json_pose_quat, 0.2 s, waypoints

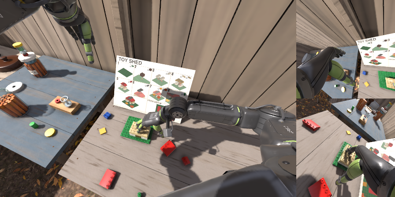R 359 -104 65, -12 1 -99, 52 85 -5, 96, tips 15 -12 123, 24 106 124, 7 106 124, -10 40 66, -21 39 60. L 527 55 432, 0 0 -100, -100 0 0, 96, tips 15 12 123, 21 -106 124, 4 -106 125, -13 -107 122, -28 -104 102. Base. Camera 96 -21 654, 62 -17 -77, -26 -96 0
{"right": {"position": [0.359, -0.104, 0.065], "rotation": [0.060, -0.273, -0.960, 0.010], "gripper": 0.096, "thumb": [0.015, -0.012, 0.123], "index": [0.024, 0.106, 0.124], "middle": [0.007, 0.106, 0.124], "ring": [-0.010, 0.040, 0.066], "little": [-0.021, 0.039, 0.060]}, "left": {"position": [0.527, 0.055, 0.432], "rotation": [0.000, -0.707, 0.707, 0.001], "gripper": 0.096, "thumb": [0.015, 0.012, 0.123], "index": [0.021, -0.106, 0.124], "middle": [0.004, -0.106, 0.125], "ring": [-0.013, -0.107, 0.122], "little": [-0.028, -0.104, 0.102]}, "base": [0.000, 0.000, 0.000]}

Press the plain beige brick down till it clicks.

{"right": {"position": [0.354, -0.107, 0.054], "rotation": [0.067, -0.273, -0.960, 0.020], "middle": [0.007, 0.107, 0.125]}, "left": {"position": [0.528, 0.055, 0.431], "rotation": [-0.001, -0.707, 0.707, 0.000]}}
